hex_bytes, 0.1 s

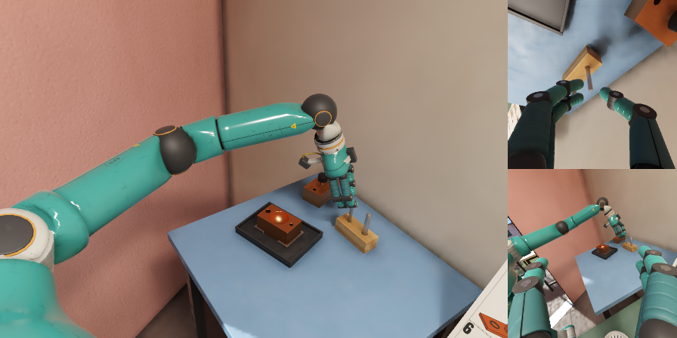R 157 383 179, -24 9 97, 94 26 21, 126, tips 0 -75 146, 12 74 147, -12 74 147. L 226 545 680, 41 91 0, 32 -14 94, 22, tips 0 19 146, 12 -20 146, -12 -20 146. Base. Camera 656, 0 57 82, 100 0 0

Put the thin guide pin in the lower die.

80080080080080080000080080080080080080080080080082F7EC870800800800D618007E37F38008008008008127F9800800800
